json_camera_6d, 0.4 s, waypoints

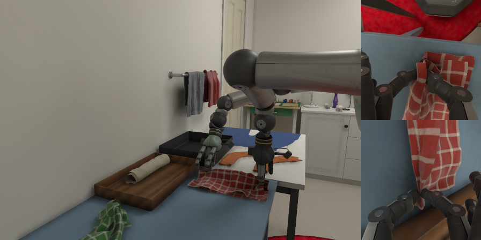R 117 208 1078, -25 90 -35, -37 -42 -83, 0, tips 0 -10 145, 23 77 145, 0 6 148, -23 78 145. L 309 229 951, 5 96 28, -43 27 -86, 0, tips 0 9 145, 23 -84 143, 0 -8 147, -23 -77 145. Camera 448, 0 -98 -19
{"right": {"position": [0.117, 0.208, 1.078], "rotation": [0.897, 0.076, -0.435, -0.366, -0.424, -0.829], "gripper": 0.000, "thumb": [0.000, -0.010, 0.145], "index": [0.023, 0.077, 0.145], "middle": [0.000, 0.006, 0.148], "ring": [-0.023, 0.078, 0.145]}, "left": {"position": [0.309, 0.229, 0.951], "rotation": [0.901, 0.076, -0.427, -0.430, 0.273, -0.860], "gripper": 0.000, "thumb": [0.000, 0.009, 0.145], "index": [0.023, -0.084, 0.143], "middle": [0.000, -0.008, 0.147], "ring": [-0.023, -0.077, 0.145]}}

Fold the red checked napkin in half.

{"right": {"position": [0.125, 0.216, 1.096], "rotation": [0.897, 0.075, -0.436, -0.367, -0.424, -0.828], "gripper": 0.000, "thumb": [0.000, 0.002, 0.140], "index": [0.023, 0.078, 0.145], "middle": [0.000, -0.013, 0.138], "ring": [-0.023, 0.078, 0.145]}, "left": {"position": [0.317, 0.236, 0.967], "rotation": [0.901, 0.078, -0.426, -0.430, 0.275, -0.860], "gripper": 0.000, "thumb": [0.000, -0.002, 0.140], "index": [0.023, -0.088, 0.140], "middle": [0.000, 0.009, 0.139], "ring": [-0.023, -0.078, 0.145]}}
